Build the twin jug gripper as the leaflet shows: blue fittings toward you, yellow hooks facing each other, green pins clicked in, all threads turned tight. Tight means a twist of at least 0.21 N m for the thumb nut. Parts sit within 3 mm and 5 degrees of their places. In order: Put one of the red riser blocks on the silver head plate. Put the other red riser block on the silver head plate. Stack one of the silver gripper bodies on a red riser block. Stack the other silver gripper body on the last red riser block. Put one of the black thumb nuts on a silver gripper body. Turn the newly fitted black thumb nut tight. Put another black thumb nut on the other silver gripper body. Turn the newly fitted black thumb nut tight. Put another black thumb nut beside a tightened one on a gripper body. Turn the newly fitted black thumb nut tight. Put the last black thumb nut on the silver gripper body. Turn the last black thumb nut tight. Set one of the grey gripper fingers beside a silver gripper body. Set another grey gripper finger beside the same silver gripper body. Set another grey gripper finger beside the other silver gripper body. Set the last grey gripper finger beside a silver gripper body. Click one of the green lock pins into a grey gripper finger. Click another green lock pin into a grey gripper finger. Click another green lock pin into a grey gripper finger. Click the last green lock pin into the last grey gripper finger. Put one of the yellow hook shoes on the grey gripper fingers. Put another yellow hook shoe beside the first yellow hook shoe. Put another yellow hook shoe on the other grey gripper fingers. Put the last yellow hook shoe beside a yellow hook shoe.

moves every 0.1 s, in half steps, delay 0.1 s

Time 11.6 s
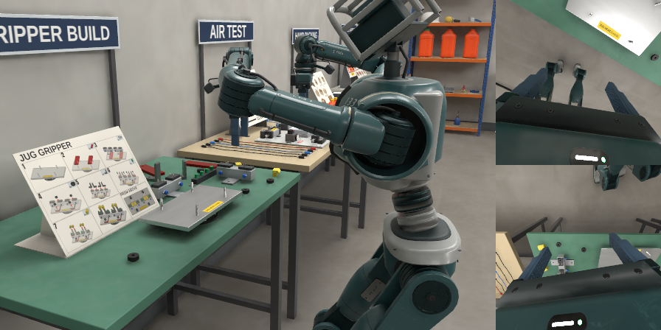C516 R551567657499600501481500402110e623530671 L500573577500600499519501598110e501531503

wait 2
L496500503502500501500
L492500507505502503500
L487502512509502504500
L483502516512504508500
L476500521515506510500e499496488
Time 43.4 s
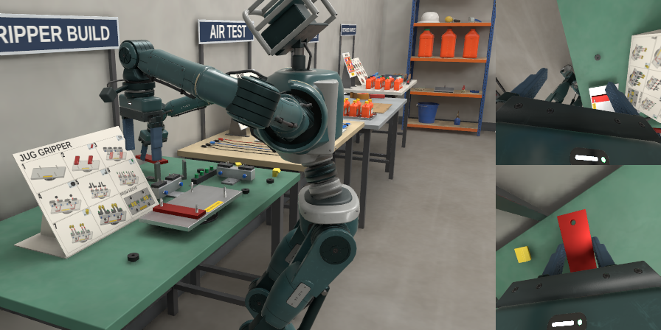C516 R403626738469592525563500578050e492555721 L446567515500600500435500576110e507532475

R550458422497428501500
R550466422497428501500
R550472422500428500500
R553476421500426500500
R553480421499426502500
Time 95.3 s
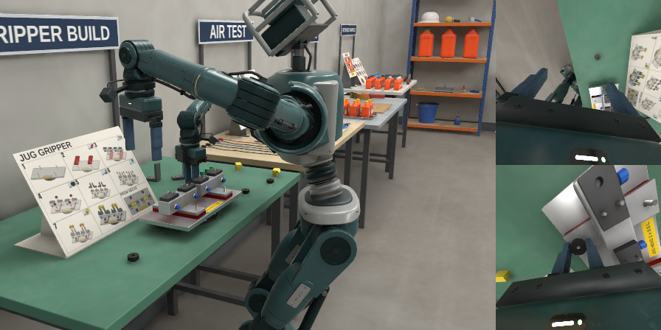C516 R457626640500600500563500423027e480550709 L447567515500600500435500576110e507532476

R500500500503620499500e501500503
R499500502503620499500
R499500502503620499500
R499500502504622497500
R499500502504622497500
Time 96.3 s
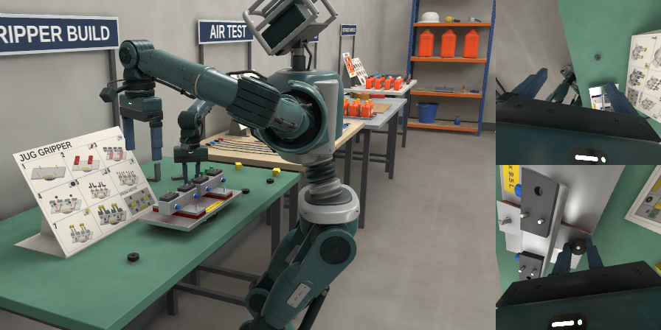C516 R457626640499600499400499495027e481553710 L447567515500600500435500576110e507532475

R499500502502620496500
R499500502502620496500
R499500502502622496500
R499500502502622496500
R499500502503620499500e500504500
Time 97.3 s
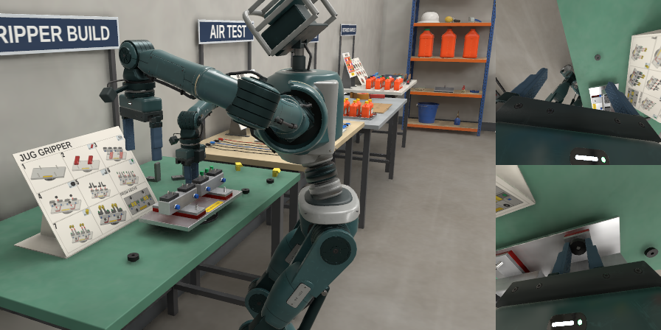C516 R457626640500600499555501583027e482557711 L447567515500600500435500576110e507532475

R499500502504620497500
R499500502504612497500
R499500502504572497500
Re496492498
R499500502501504498500
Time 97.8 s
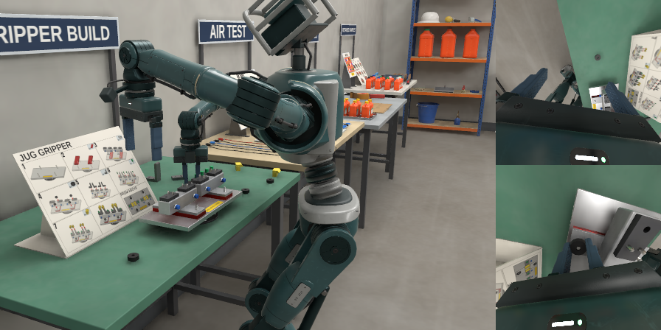C516 R457626640499600500600501502027e482560711 L447567515500600500435500576110e507532475

hold
R499500502501492498511
R499500502501450498500
R499500502500406500500
R501500498498384499500
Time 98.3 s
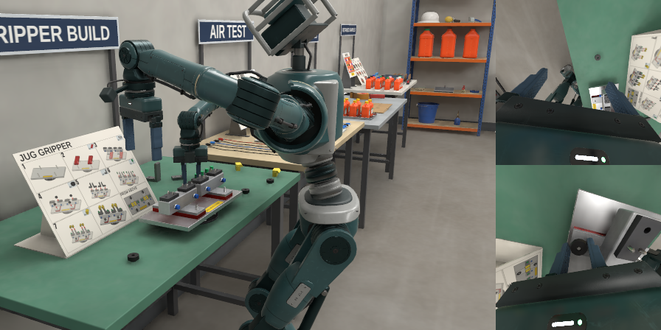C516 R457626640499600500600501506033e482559711 L447567515500600500435500576110e507532475

R501500498498380499500e496488496
R500500500497380501500
R500498500497380501500
R502500501497380501500
R501500498497380501500e498490499
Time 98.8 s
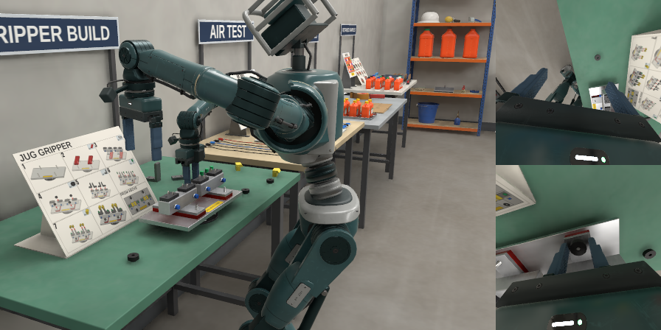C516 R457626640500600500544500590038e481557710 L446567515500600500435500576110e507532475

R500500500499380502500
R500500500499378502500
R500500500497378501500e497490496
R500500500497380501500
R500500500497380501500
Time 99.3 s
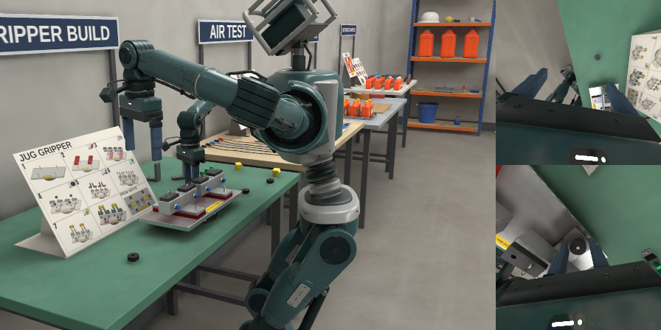C516 R457626640500600500431500572038e481554710 L446567515500600500435500576110e507532475

R500500500497380501500e500494500
R500500500497380501500
R500500500497380501500
R500500500499380502500e496492498
R500500500499380502500
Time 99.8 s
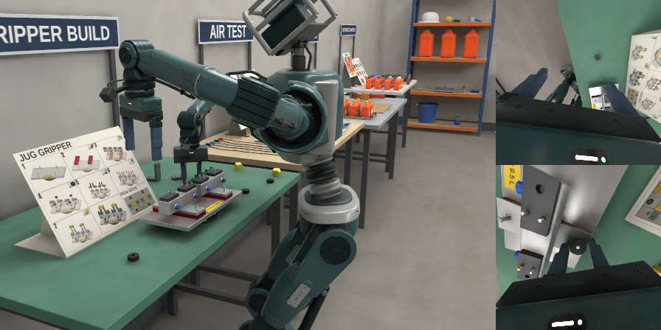C516 R457626640500600500405500470038e481553710 L446567515500600500435500576110e507532475

R501500498497380501500
R500500500498380499500e499490497 Le500502500
R499500502499380502500
R500500500499380502500
R500500500497380501500
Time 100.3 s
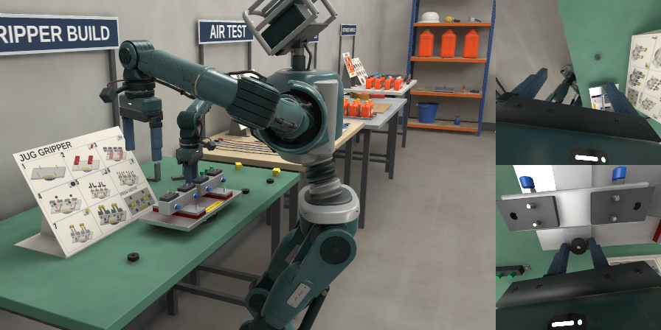C516 R457626640500600500483500401038e480551709 L446567515500600500435500576110e507532475

R500500500497380501500e499492497
R500500500497380501500
R501500498499396502462
R500500500500478500500
R500500500501566498500e500498500
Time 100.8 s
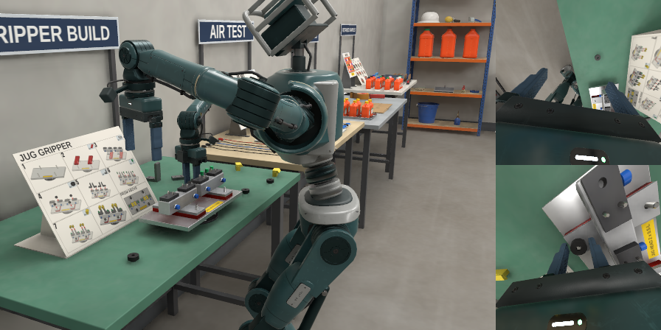C516 R457626640500600500578500437038e480550709 L446567515500600500435500576110e507532475

R500500500503612499500
R498500499503620499500
R497500501503620499500
R499500502503620499500
R499500502503622499500
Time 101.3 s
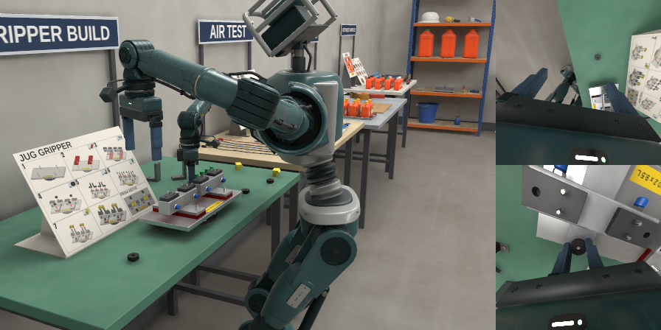C516 R457626640500600500503500400027e480551709 L447567515500600500435500576110e507533476

R499500502504622497500e497502496
R499500502504620497500
R499500502504620497500
R499500502504620497500
R499500502504620497500
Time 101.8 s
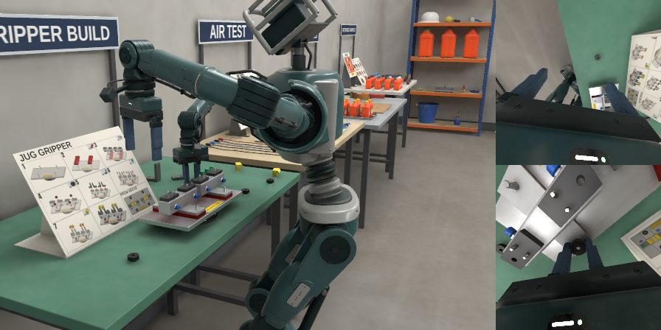C516 R457626640499600499412499452027e481552710 L447567515500600500435500576110e507532475

R499500502504620497500e497502496
R499500502504620497500
R499500502502620496500
R499500502502622496500
R499500502502622496500
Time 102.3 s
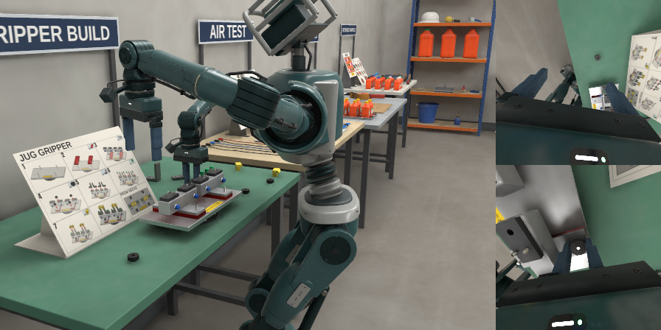C516 R457626640499600500418500557027e481554710 L446567515500600500435500576110e507532475

R499500502502620496500e499502497
R499500502503620499500
R499500502503620499500
R499500502504620497500
R499500502504620497500
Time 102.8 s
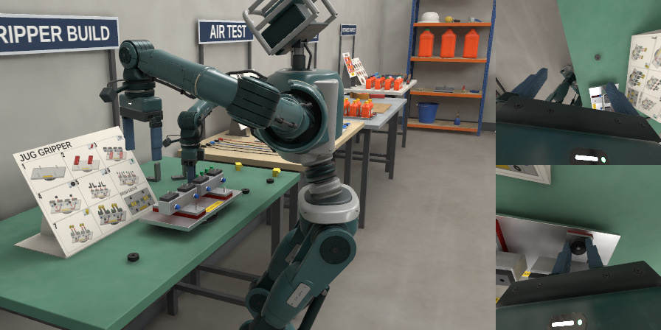C516 R457626640499600499514501599027e482556711 L446567515500600500435500576110e507532475

R499500502504620497500e500506500
R499500502504620497500
R499500502504620497500
R499500502504612497500
R499500502504572497500
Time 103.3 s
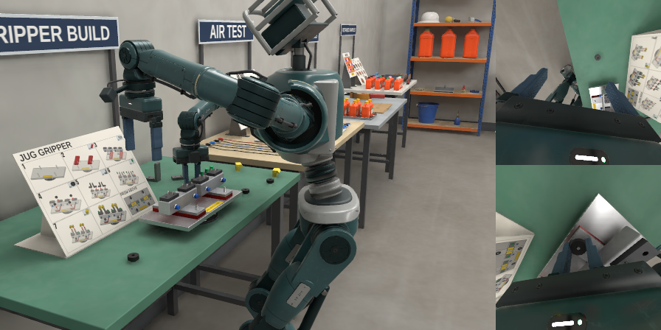C516 R457626640499600499595501532027e482559711 L447567515500600500435500576110e507532475

hold
R499500502501504498500
hold
R499500502501492498511e496492496
R499500502501454498500e496490498
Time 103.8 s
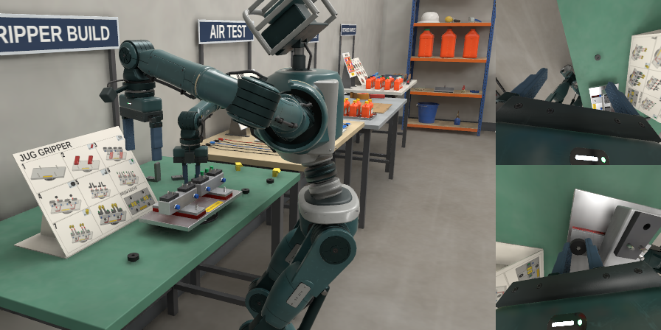C516 R457626640499600500600501500027e482560711 L447567515500600500435500576110e507532475

R500500500498410499500
R501500498497388501500
R501500498499386502500e496486498
R501500498499386502500
R500500500499384502500
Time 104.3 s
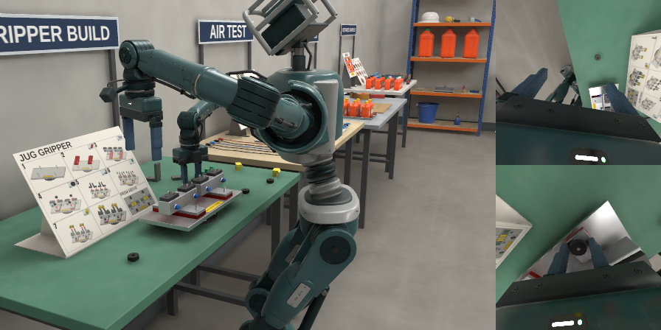C516 R457626640500600500573500568038e482558711 L446567515500600500435500576110e507532475

R500500500498384499500
R500500500498386499500e498490499
R500500500497386501500
R500500500497386501500
R500500500499386502500e499490502
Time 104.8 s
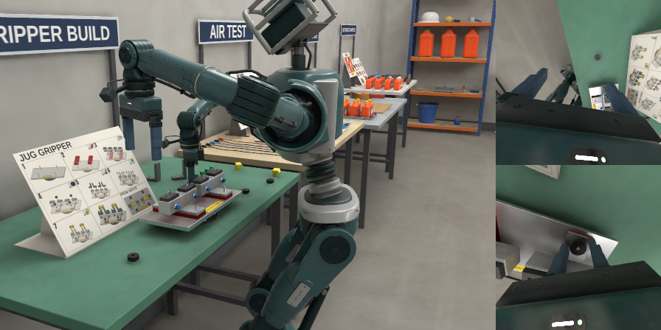C516 R457626640500600500487500599038e481555710 L446567515500600500435500576110e507532475

R500500500499386502500
R500500500497386501500
R500500500497386501500
R500500500497386501500e498488499
R500500500497386501500
